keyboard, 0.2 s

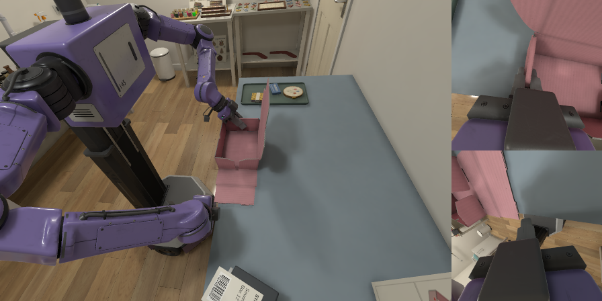R -110 607 315, 7 82 56, -10 57 -82, 0. L 16 584 688, 64 76 -8, -13 0 -99, 13. Base. Camera 623, -7 73 68, 99 10 0

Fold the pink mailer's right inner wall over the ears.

R> a1 f6 L> x5
